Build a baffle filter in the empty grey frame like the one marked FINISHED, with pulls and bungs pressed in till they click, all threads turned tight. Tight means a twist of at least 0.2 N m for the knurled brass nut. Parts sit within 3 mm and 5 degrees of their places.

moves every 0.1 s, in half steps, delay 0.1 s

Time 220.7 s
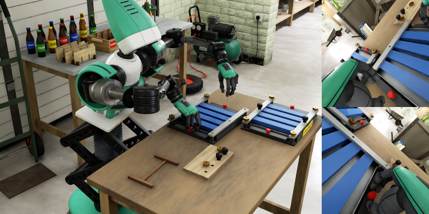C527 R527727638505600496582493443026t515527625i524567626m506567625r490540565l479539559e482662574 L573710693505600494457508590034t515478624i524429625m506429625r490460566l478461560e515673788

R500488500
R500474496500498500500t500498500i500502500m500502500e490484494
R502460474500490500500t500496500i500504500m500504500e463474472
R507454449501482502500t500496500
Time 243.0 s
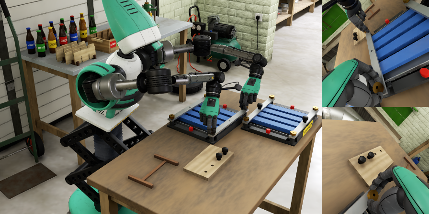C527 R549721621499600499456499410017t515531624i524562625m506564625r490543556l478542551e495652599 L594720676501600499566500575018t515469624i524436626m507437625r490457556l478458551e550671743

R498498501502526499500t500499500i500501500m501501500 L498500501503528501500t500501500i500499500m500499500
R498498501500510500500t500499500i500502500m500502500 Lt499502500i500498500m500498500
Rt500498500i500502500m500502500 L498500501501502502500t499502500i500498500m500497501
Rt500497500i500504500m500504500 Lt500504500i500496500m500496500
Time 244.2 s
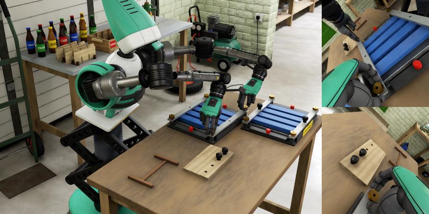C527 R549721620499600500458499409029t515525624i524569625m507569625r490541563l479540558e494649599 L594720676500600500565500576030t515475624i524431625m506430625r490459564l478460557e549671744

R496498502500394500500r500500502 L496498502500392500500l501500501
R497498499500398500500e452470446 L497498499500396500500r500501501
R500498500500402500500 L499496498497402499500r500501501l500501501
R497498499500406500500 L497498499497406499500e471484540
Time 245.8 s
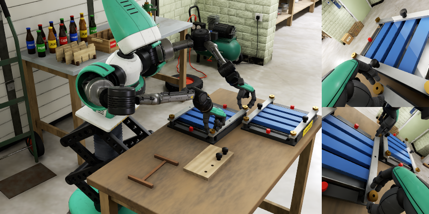C527 R548721621499600499576501564028t515525624i524568625m507569625r490540566l479539559e461659560 L594720676501600499408500460029t515475624i523431625m506431625r490460566l478461559e547663749

R500502500502424499500t500503500i500496500m500496500 L499500498503424501500t500496500i500504500m500504500
R501498502502452499500t500501500i500499500m500499499 L500500500501452502500t500499499i500500501m500501499e506490456
R499498503500486500500t501509498i499497499m500496498r500500498l500500499 L498500501501486502500t501492498i500502499m500504498r500500498l501499499
R498500501498516501500t502517495i499493498m500493497r500500497l500500497 L496498502500516500500t502485496i499506498m499507497r500500497l501500497e496484509
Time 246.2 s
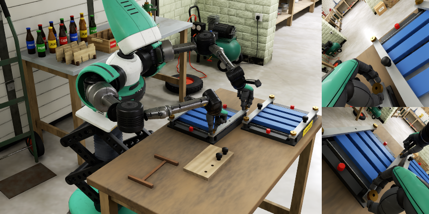C527 R548721620500600501533500594021t515528624i524564625m506564625r490540566l479539559e468672562 L594720676501600499442500419022t515472624i524435625m506435626r490460566l478461559e551663735

R500500500498550501500t502520493i499492497m500492496r500500497l501500497 L498498501500550500500t502482495i499508498m499509497r500500497l501500497
R498500501498578501500t503520494i499491498m499490497r500500497 L499498503500578500500t501484495i499507498r500500497l501500497
R498498501499588498500i499491497m499490497r500500497l501501498 L499498503500588500500t500483495i499509498m500509497r500500497
R498498501499586498500t503518494r500500497l500500498 L499498503500586500500t500482494m500509497r500500497l500500498
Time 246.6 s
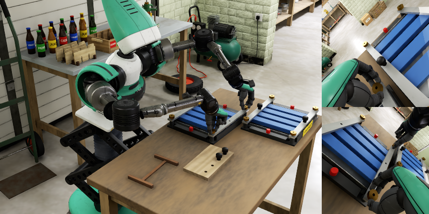C527 R548721620499600500562501579018t514531624i524563625m506563624r490540563l479539556e463669560 L594720675500600500418500442017t517469624i524437625m505437625r490460563l479461556e549661743

R498500501500584500500r500500497l500500498e494448505 L499500503500584500500t499481494r500500497l500500498
R498500501500586500500r500500497l500500498 L499500503500586500500i498508497l500500498
R499500503500590500500 L499500503500588500500r500499497l500499498
R501500502498592501500r500501498l500501498e542474528 L501500502498590501500e466512556
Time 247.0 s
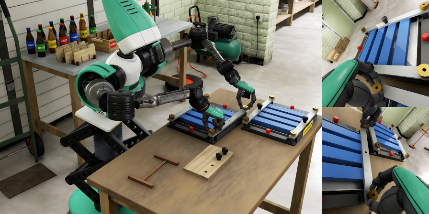C527 R548721621500600500597500526017t515531624i524563625m506562625r490540559l479539554e461660560 L593720676501600500400501503017t517469624i524437625m505437625r490460559l479461553e543664758

R501500502498592501500 L501500502499592503500t498482494l500499499
R501500502498592501500 L501500502498594501500m501509496r499499499l500499499
R501500502498592501500r499501499l500501499e566484553 L501500502498590501500
R501500502498590501500 L503500501498588501500
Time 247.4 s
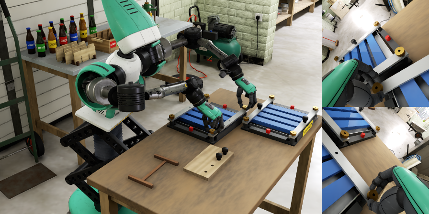C527 R548721621500600501587500451017t514530624i524563625m506562625r490541557l479541552e474655570 L593720676501600500430500572017t516468624i523437625m505437625r490459557l478459552e537667768

R501500502498588501500 L503500501498588501500t498482493r500498499l500499499
R501500502498588501500t503519494m500491496r500501499e559504562 L503500501498588501500
R501500502499592503500 L502500499498592501500
R500500500499600503500e551504568 L502500499500600500500
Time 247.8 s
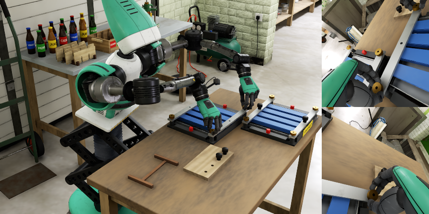C527 R548721621501600500546500411017t514530624i524563625m506562625r490542556l478541551e484655579 L594720676501600500480500598017t516469624i523437625m506437625r490457556l478458551e539669765

R500500500499606503500e544486576 L502500499501606502500
R500500500499608503500e536472581 L502500499501608502500
R502500499501598502500t502512497i499495499m500495498e526480567 L501500497499598503500t498489497i499505499m500506498
R502498499500568500500t500502500i500499500m500499500e519488549 L501498497501568502500t500498500i500501500m500501500
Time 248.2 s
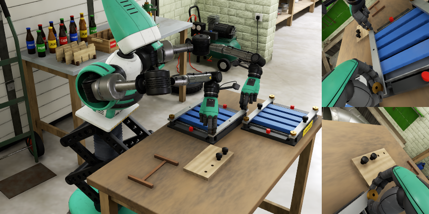C527 R548721621500600500472500404017t515530624i524563624m506562624r490542556l478541551e493653594 L594720676501600500554500584017t516468623i523436625m506437625r490457556l478458551e548671749

R502498499500538500500t500499500i500501500m500501500 L501498497501538502500t500501500i500499500m500499500
R500498500500516500500t501499500i500502500m500501500e504496512 L499500498502516499500t500501500i500499500
R499500503501504502500t501499500i500502500m500501500 Lt500502500i500499500m500498500
Rt501498500i500503500m500502500 L500498500501500502500t500502500i500498500m500497500
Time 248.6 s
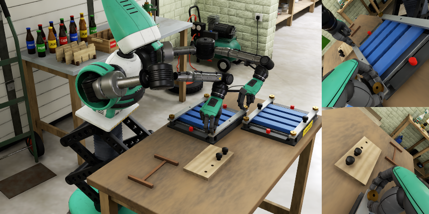C527 R548721620500600499441500419021t514528624i524564625m506564625r490542556l478541551e495651601 L594720676501600499579500561021t517471624i524435625m506436625r490457556l478458551e551671739

R500498500t500497500m500503500 Lt500502500i500497500m500497500
Rt500498500i500501500m500502499 L498500501
Ri500501500m500502500r500499502l500499501 Lt499502500i500499500m500498500r500501502l500501501
Ri500502500m500502500r500497503l501497503 Lt499502500r500500504l501503503
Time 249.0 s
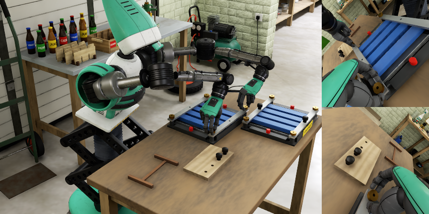C527 R548721620499600500441499419027t514525624i524567625m506567625r490542556l478541551e495651601 L594720676500600499579500561026t516473624i524432625m506432625r490457556l478458551e551672738

Rt501499500r500499506l501498505 L498502501t499502500i500499500r500501504l500501504
Rr500499504 Lr500503504l500501503
Rr500500503l500500502 Lr500502504l501501505
Rr500500502l500500502 Lr500502504
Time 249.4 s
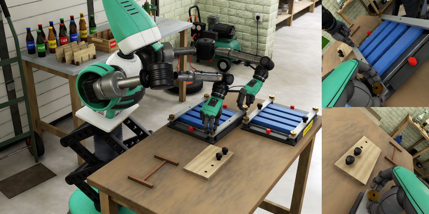C527 R548721621499600500441499419029t515525624i524568625m506569625r490540561l479539556e495651601 L594721676500600500579500561029t516475624i524431625m506431625r490459561l478460554e551672739

Rr500500502 Lr500500502l501500504
R500500500500498500500r500500502l501500502 Lr500500502
R500498500500478500500r500500502 L501498502499478498500l500500501
R498498501500450500500r500500502l500500502 L501498502501448497500
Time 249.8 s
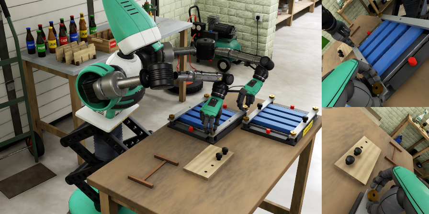C527 R548721621499600500441499419029t515525624i524569625m506569625r490540564l479539558e495651601 L594721676500600500579500561029t516475624i524431625m506431625r490460565l479461559e551672739

R496496502500422500500e475466475 L499498503502420499500r500500501e471492583
R498498501499400498500 L496498502500402500500
R497498499499392498500e457462452 L496496500497394499500
R497500499500394500500 L497498499497392499500
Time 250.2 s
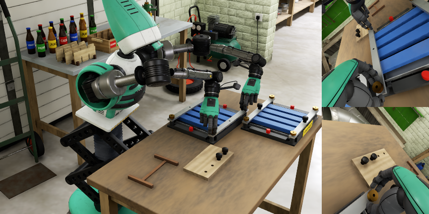C527 R549721621500600500492500400029t515525624i524569625m506569625r490540566l478539559e490645595 L594720677501600501536499593029t516475624i524431625m506431625r490460566l479461560e546671754

R497498499500400500500 L499498498497398499500e460486562
R498498501500408500500 L499498498499406498500
R499498498500412500500e445494443 L497496499499410498500
R499502498500412500500 L497500499499410498500
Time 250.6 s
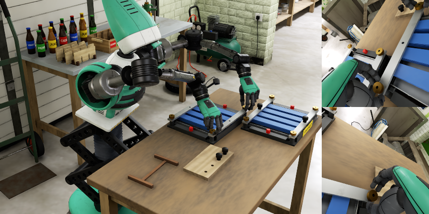C527 R548720621500600500569500427029t515525624i524569625m506569625r490540566l478539560e476640579 L594720676501600500455500589029t516475624i524431625m506431625r490460566l479461560e537668769

R499500498500412500500 L500498500500410500500
R499500498500410500500e442518445 L502498499500408500500e513484477
R499500498503408501500 L501498497499406498500
R499500498503410501500 L499498498499408498500
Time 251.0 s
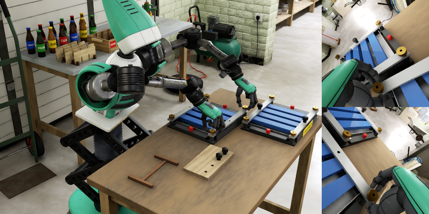C527 R548721621500600499598500478029t515525624i524569625m506569625r490540566l478539560e467643570 L594720676500600500413500549029t516475624i524431625m506431625r490460566l479461560e538667767

R502500495502420499500e472528472 L500500500500416500500e531482443
R503500496502428499500 L502500499503424501500
R504498498502428499500t500504500i500497500m500496500e497558477 L502500499503426501500t499497500i500504500m500504500
R502500499500424500500e507592474 L500500500501424502500t499496500i500505500m500505500e526492430
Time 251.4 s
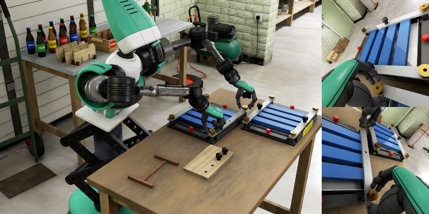C527 R548721621500600499592501539029t515525624i524569625m506569625r490540566l478539560e461649563 L594720676501600499401501488029t516475624i524431625m506431625r490460566l479461560e544663756

R500502500501422502500t500504500m500496500e519602485 L500500500501420502500i500505500m500505500
R500500500503422501500t500503500i500497500m500497500e524584499 L499498498503422501500t500501500i500501500m501500500
R498502501502426499500t499500500i500502500m500501500 L498502501501426502500t501496499i500501499m500501499r500500499
Rt500507498i499499500m500497499r500500499l501500499 L500500500501460502500t502488497i499505499m500505498r500500497l500500498
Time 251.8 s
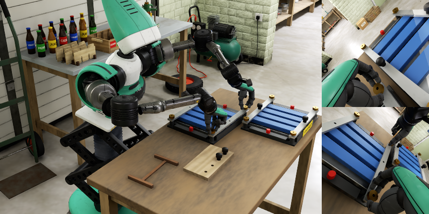C527 R548721621499600500550500587022t516528624i524565625m506564625r490540566l478539560e466670561 L594720676501600499428500431023t515473624i524435625m506435625r490460566l479461560e550663738

R501500502500516500500t501515496i499495499m500494498r500500497l501500497 L498500501501518502500t502481494i498509497m500509496l501500497
R498500501498558501500t501515496m500494498 L496498502500560500500m500508497r500500497e488494549
R498498501498576501500t501512497i499497499m500496498r500500497l501500497 L498498501500576500500t502481494i499510497m500509497r500500497l501499497
R499498503500582500500t502514496i499495499m500494498r500500497l501501497 L501498502500582500500t501482495r500500497
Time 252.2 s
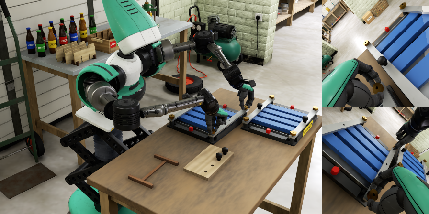C527 R548721620499600500558501582018t514531624i524564625m506564625r490540563l479539557e464668560 L594720676500600499421500439018t516469623i523436625m506437624r490460563l479461557e549663742

R499498503499584498500t503516495i499494498m499492497r500500497 L499498503500582500500r500500497l500500498e473506573
R499498503499582498500t503518494i499493498m499491497r500500497l500500498 L499498503500582500500t500482494r500499497l500500498
R499500503499584498500r500501497l500500498 L498500501500584500500
R501500502500594500500t503519494i499491498m500490497 L498500501498594501500r500499498l500499498e464514564
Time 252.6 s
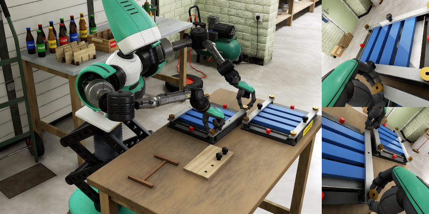C527 R548721620499600500594501533018t514531624i523564625m506563625r490540560l479540554e460660560 L594720676500600500400500495017t516469624i524437625m506438625r490460559l479460554e544664757

R501498502498602501500r500501498l500501498 L499500503498600501500
R501498502497600499500 L499500503498598501500
R501500502497594499500 L501500502498592501500t499483494r499499499l500499499
R501500502497590499500m500491496r499501499l500501499 L501500502498588501500
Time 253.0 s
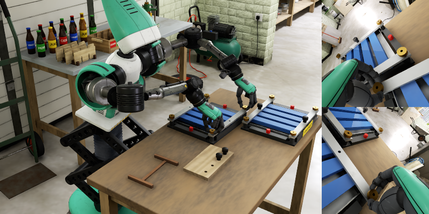C527 R548721621500600500593501463017t515531624i524564625m506563625r491541557l479540552e470656566 L594720676501600500421500562017t516469624i524437625m506437625r490459557l479459552e537667768

R501500502498588501500t503518494e561494556 L501500502498586501500
R500500500498588501500t503516495i499493498m500492497r499501499 L501500502500588500500r500498499
R500500500498596501500r500502499l500501500e555494566 L501500502501596502500
R502500499498606501500e555496575 L501500502499606503500
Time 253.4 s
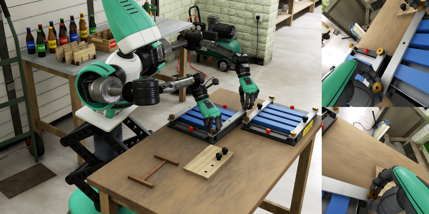C527 R548721621500600500543500410017t515531624i524564625m506563625r490542556l478541551e486655582 L594720676502600501484500599017t516468623i524437625m506437625r490457556l478459551e540670764

R502500499498610501500r500501500e547490577 L500500500499610503500
R502500499498608501500t502514496i499494498m499494497e536478578 L500500500501610502500t499487496i498508498m500508497
R502500499500596500500t501505499i500498499m500498499e525480566 L500500500501596502500t500495499i499503499m500503499
R502498499500576500500t500499500i500501500m500501500e518492547 L500500500501576502500t500501500i500499500m500499500
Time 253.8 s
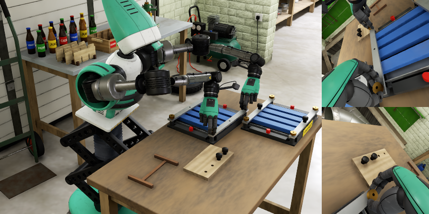C527 R548721621499600500465499406018t515531624i524564625m506563625r490543556l478542551e494652597 L594720676502600499560499580017t516469624i524436625m506437625r490457556l478459551e549672745

R500498500500544500500t500499500i500501500 L500500500501546502500t500501500
R500500500500516500500t501499500i500502500m500501500 L498500501t500502500i500499500m500499500
Rt501498500i500503500m500502500 Lt500502500i500498500m500498500
Rt501496500i500504500m500504500 L498498501t500503500i500497500m500497500
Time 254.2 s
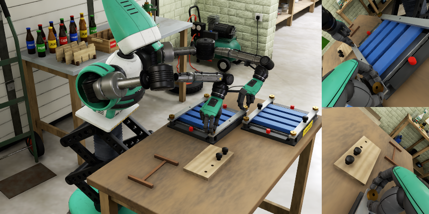C527 R548721621499600500440499420022t515528624i524565625m506565625r490543556l478542551e495652600 L594720676501600499580500561021t516471624i524434625m506435625r490457556l478459551e551672739

Ri500502500 Lm500497500
Rt500498500m500503500r500498503l501498502
Rr500499504l500499503 Lt500501500r500500503l500501503
Ri500501500r500499505l501498505 L501498497t500502500r500503506
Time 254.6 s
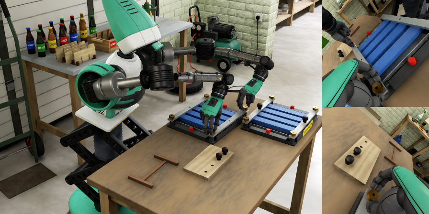C527 R548721621499600500440499420029t515525624i524569625m506569625r490542558l478541552e495652600 L594720676501600500579500561027t516473624i524432625m506431625r490457556l478459551e551672739

Rr500499503l500499504 Li499499500r500501504l501503504
Rr500500502 L499498498t499502501r500502504l501501504
Rr500500502l500500502 Lr500502503l501501504
Lr500502503l500499503
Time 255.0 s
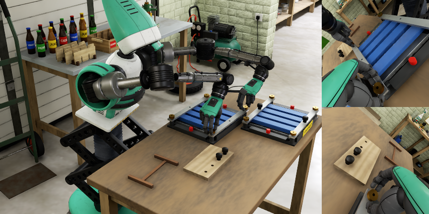C527 R548721621499600500440499420030t515525624i524569625m506569625r490541562l478540556e495652600 L594720676501600500579500561029t515475624i524431625m506431625r490459562l479461556e551672738

R499498498500488500500r500500502l501500502 L498500501500488500500r500500502l500500502
R499498498500462500500r500500502e489478492 L498500501500464500500
R498498501500434500500 L499498503500434500500r500499501
R498496501499410498500r500499501l500500501 L497498504499408498500r500499501
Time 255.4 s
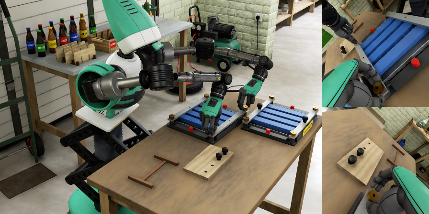C527 R549721620499600500457500410030t515525624i524569625m506569625r490541565l479540559e493648598 L594720676501600500567499575030t515476625i523431625m506431625r490460565l478461559e548671746

R498500501500396500500r500499501e460464453 L496502502500396500500r500500501
R499498498500392500500 L499498498497392499500
R497500499500398500500 L499498498497396499500e457488572
R498494501499404498500 L497494499497404499500
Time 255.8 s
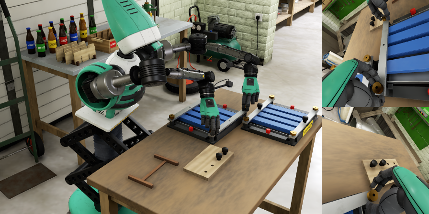C527 R548721620499600500523500403030t515525624i524570625m506569625r490540566l478539559e486643590 L594721676501600501506499600030t515476625i523431625m506431625r490460566l479461559e542672761

R496498500500410500500e446494440 L496498500500410500500
R497502499500412500500 L497502499500410500500
R501502497500412500500e443508442 L501500497499410498500
R501500497501412502500 L501498497499410498500
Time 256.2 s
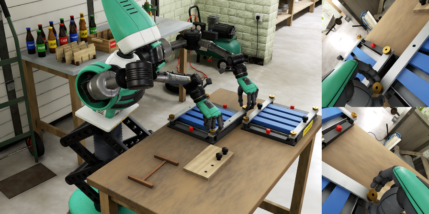C527 R548721621500600499580499440030t515525624i524570625m506569625r490540566l478540559e475642577 L593720676500600500440500580030t515476625i523431625m506431625r490460566l479461559e537669769

R499500498501408502500e444520448 L499498498500406500500
R496502497502408499500 L500500500500404500500
R500500496502414499500 L502498499500412500500e532482445
R503500496503422501500 L500498500502420499500
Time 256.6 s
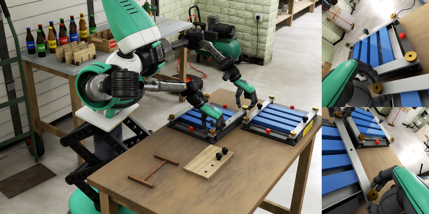C527 R547721621500600499600500505030t515525624i524570625m506569625r490540566l478540559e463646566 L593720676501600499403501524030t515476625i523431625m506431625r490460566l479461559e540667763

R503500501503426501500t500503500i500498500m500497500 L501500502503424501500t500496500i500503500m500503500
R503502501502426499500t500505500i500496500m500495500e500578475 L500502500501422502500t500494500i500505500m500505500
R502500499500422500500m500495500e512602480 L500500500501420502500t500494500i500505500m500505500
R498502496501422502500t499504500i500496500m500496500e524596494 L499500498503422501500t500496499i500502500m500501500
